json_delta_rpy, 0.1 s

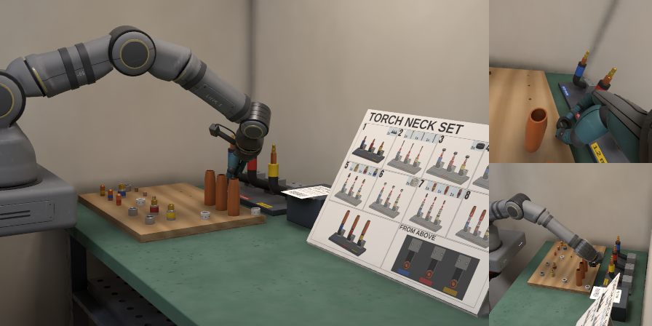R 589 63 67, -29 30 -91, 72 70 0, 11, tips 13 22 104, 13 55 105, 6 37 54. Base. Camera -169 -1265 396, 51 84 -18, 86 -52 1

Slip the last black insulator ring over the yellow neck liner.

{"arm": {"position": {"x": 3.4, "y": -2.4, "z": 9.6}, "rotation": {"roll": 0.0, "pitch": 0.0, "yaw": -4.3}, "grip": 0.00, "middle": {"middle_x": 0.0, "middle_y": -0.8, "middle_z": 0.9}}}
